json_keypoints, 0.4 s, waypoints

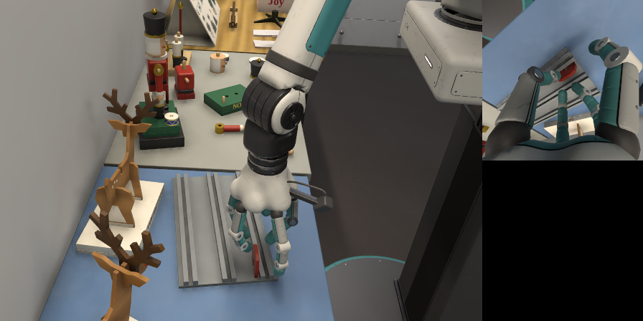R 435 354 72, 0 0 -100, 99 17 0, 29, tips 0 -19 147, 70 -23 147, 15 20 148, -15 20 148, -70 -23 147. Base. Camera 454 952 637, 3 -82 -57, -100 -8 6
{"arm": {"points": [434.7, 353.8, 192.4, 410.4, 349.6, 72.4, 459.2, 357.9, 72.4], "thumb": [0.0, -18.7, 146.6], "index": [69.6, -22.9, 147.0], "middle": [14.5, 19.7, 147.8], "ring": [-14.6, 20.3, 148.2], "little": [-69.9, -22.5, 147.0]}, "base": [0.0, 0.0, 0.000]}

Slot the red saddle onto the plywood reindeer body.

{"arm": {"points": [435.5, 353.7, 189.3, 414.1, 350.0, 69.3, 457.1, 357.3, 69.4], "thumb": [0.0, -18.4, 146.5], "index": [69.6, -22.8, 147.1], "middle": [11.9, 16.7, 146.9], "ring": [-12.2, 16.3, 147.2], "little": [-70.1, -22.9, 147.2]}, "base": [0.4, 0.1, 0.000]}
